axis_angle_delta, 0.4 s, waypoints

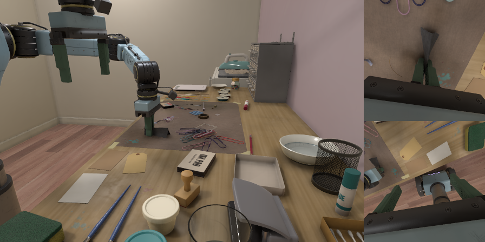R 450 69 249, 0 0 -100, 0 -100 0, 110. L 463 307 14, 0 0 -100, 12 -99 0, 6. Camera 843 -338 312, -35 88 -33, 93 37 -2

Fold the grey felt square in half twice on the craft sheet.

left position: 0.0 0.0 0.2; rotation: -0.29 0.96 -0.01 0.4
